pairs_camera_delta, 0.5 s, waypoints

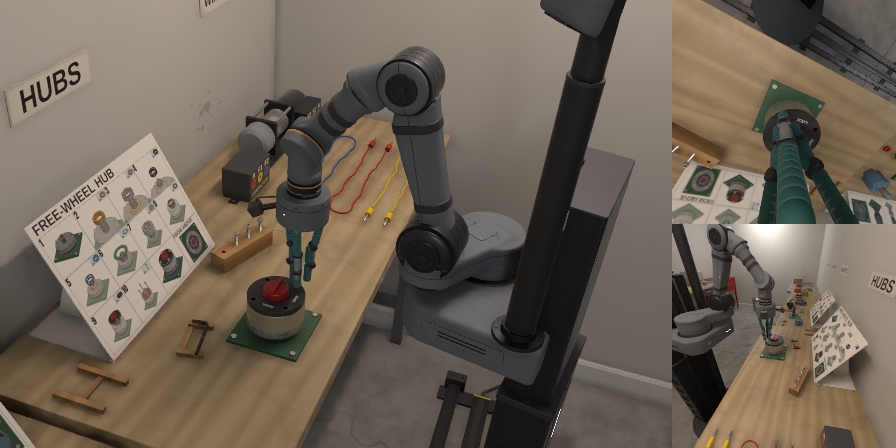R -73 103 1458, -7 83 55, 74 42 -53, 17. Base. Camera 1013, 7 -83 -55

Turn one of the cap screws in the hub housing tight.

position x=+0 y=+0 z=+0 rotation rx=+3.8 ry=-49.9 rz=-33.1 | base forward=+0 left=+0 turn_left=+0.0
